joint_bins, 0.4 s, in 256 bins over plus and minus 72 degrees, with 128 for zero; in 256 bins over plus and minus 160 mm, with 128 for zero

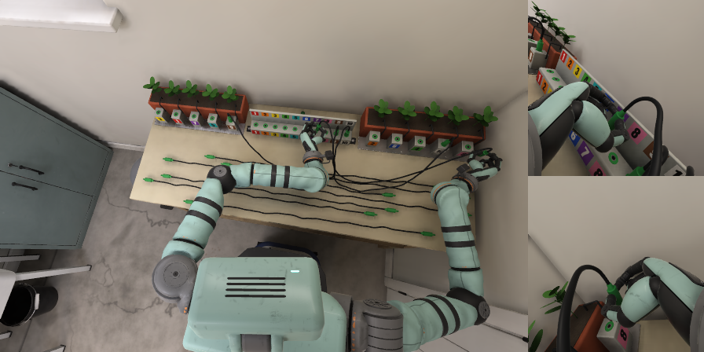R joints 18 63 -7 98 149 70 -42, 589 -564 120, 97 -8 -23, -8 -100 4, 3, tips 16 28 90, 16 48 92, 6 38 53. L joints 80 15 -77 83 134 115 -39, 621 -64 108, 87 -45 -23, -46 -89 0, 2, tips 14 -28 90, 15 -48 92, 6 -38 53. Torso joints 214. Base. Camera 195 -36 940, 25 15 -96, 18 -98 -10

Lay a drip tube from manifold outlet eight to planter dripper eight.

132 127 127 127 129 136 125 0 128 124 130 127 131 130 128 128 128 130 123 129 121 128 136 125 0 128 128 128 128 128 128 128 128 128 128 128 128 128
